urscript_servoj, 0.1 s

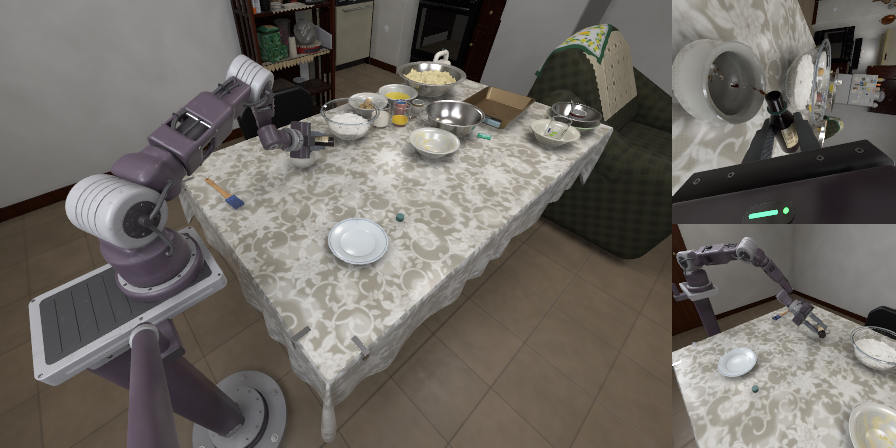R joints -27 77 26 73 38 -47 31, 695 337 854, 86 23 -45, 36 35 87, 32. Camera 161 -398 1387, 43 53 -73, 77 -63 0
servoj([-0.4691, 1.3395, 0.4585, 1.2779, 0.6615, -0.8118, 0.5451])
rq_move(182)

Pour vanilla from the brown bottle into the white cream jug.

servoj([-0.4956, 1.3507, 0.4415, 1.2692, 0.6680, -0.8592, 0.5295])
rq_move(193)
